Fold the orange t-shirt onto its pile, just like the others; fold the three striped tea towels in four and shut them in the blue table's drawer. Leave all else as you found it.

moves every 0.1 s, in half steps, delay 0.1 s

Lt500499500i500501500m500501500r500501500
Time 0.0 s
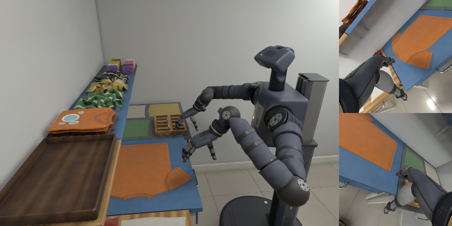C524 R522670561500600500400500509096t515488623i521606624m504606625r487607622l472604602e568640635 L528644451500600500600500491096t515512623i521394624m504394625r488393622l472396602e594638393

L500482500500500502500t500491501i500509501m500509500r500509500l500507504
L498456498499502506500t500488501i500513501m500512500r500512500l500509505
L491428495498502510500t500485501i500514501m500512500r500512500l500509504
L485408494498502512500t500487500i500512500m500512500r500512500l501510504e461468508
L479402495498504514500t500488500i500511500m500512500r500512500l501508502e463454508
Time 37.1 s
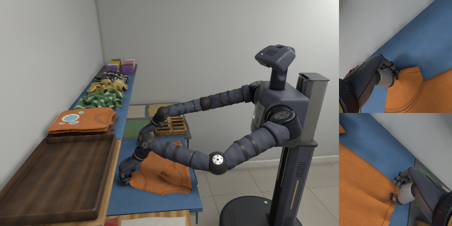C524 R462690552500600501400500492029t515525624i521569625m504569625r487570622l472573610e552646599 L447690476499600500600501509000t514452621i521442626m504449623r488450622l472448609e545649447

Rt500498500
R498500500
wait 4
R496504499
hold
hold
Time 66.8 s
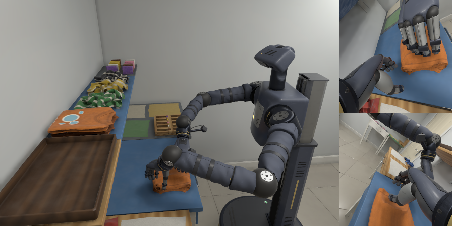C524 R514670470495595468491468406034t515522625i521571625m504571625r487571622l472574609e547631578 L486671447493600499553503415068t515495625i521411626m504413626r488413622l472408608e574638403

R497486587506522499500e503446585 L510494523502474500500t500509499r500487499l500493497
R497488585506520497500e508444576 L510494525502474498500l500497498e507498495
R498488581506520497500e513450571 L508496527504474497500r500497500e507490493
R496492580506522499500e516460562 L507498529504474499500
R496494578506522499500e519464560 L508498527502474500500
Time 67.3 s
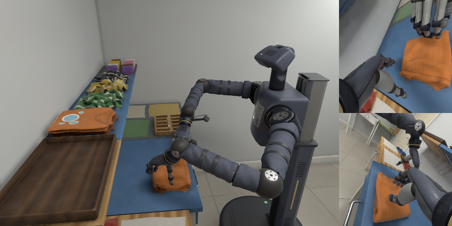C524 R513666494490596474472472408034t515522625i521572625m504571625r487572622l472574609e549617602 L489670454494600500573504431094t515508624i521399626m504399625r487398622l473402605e577636401

R498496575504522497500e524470561 L511500529502474498500
R497498573501522496500e526482561 L509500531502474498500
R495498572499520496500 L508500535502472498500
R495500572499520496500 L508504537500472498500
R497502569497522496500 L510506539500472498500
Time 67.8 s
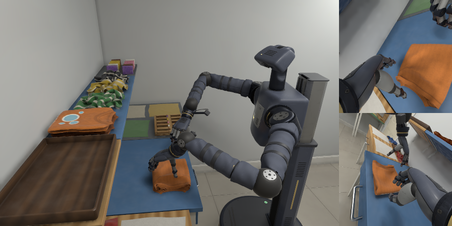C524 R512666515487597477452474416034t515522625i521572625m504571625r487572622l472574609e556610619 L491670463496600500588503453094t515508624i521399626m504399625r487398622l473402606e576636401

R498500567497522496500 L510506541502470498500
R498500565497520496500 L508508541502470498500
R496502565497520496500e534502547 L509510543502472498500
R496502563497522496500 L508512541499472496500
R495500559497522496500 L508514539500472498500
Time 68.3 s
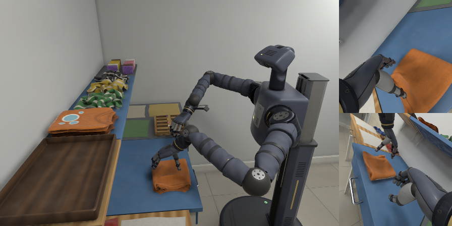C524 R511666533485596477435473429034t515522625i521572625m504571625r487572622l472574609e565613633 L494672474498600500598502479094t515508624i521399626m504399625r487398622l473402606e570640407

R496500555497522496500 L508516537502472498500
R496500551497520496500 L507522533502472498500
R497502543497520496500 L507532529500478498500
R497504535497520494500 L506542523500484498500
R498506527497518494500 L505546517500488500500
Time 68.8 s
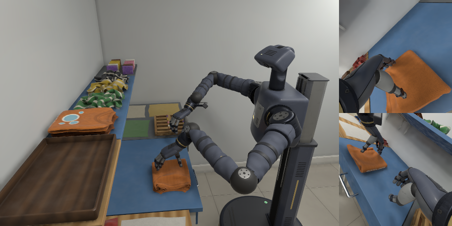C524 R510666547484596477421474444034t515522625i521572625m504571625r487572622l472574609e573616643 L496679484500600500600500503094t515508624i521399626m504399625r487398622l473402606e562645415

R497506519499514496500 L504544512500492500500
R499502508 L503526506
R500500502500502500500
L500500500
hold
